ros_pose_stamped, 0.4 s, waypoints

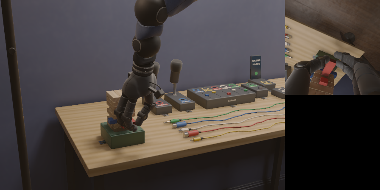R 568 -694 110, 10 -24 -97, 81 58 -6, 13, tips 0 -19 176, 15 13 176, -15 21 178. Base. Camera 678 307 532, -13 -94 -31, -99 13 0
pose: {position: {x: 0.5682, y: -0.6943, z: 0.1102}, orientation: {x: 0.451, y: 0.883, z: -0.084, w: 0.100}}
gripper: {position: 0.0134}
thumb: {thumb_x: 0.0000, thumb_y: -0.0190, thumb_z: 0.1757}
index: {index_x: 0.0152, index_y: 0.0130, index_z: 0.1761}
middle: {middle_x: -0.0152, middle_y: 0.0209, middle_z: 0.1783}
base: {forward: 0.0000, left: 0.0000, turn_left: 0.000}

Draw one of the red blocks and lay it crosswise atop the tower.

pose: {position: {x: 0.5650, y: -0.6843, z: 0.1105}, orientation: {x: 0.451, y: 0.883, z: -0.084, w: 0.099}}
gripper: {position: 0.0000}
thumb: {thumb_x: 0.0000, thumb_y: -0.0121, thumb_z: 0.1736}
index: {index_x: 0.0152, index_y: 0.0123, index_z: 0.1761}
middle: {middle_x: -0.0152, middle_y: 0.0105, middle_z: 0.1753}
